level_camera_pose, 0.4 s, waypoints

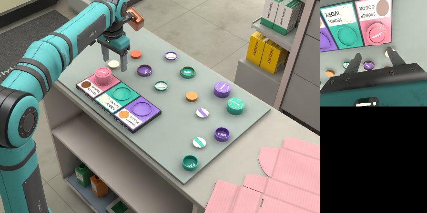R -137 922 1108, 0 100 0, -77 0 64, 74. Base. Camera 1014, 2 72 70, 100 -2 0
R466730527500600500423500564074 B500500500

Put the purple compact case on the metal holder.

R488735537501600500423500564076
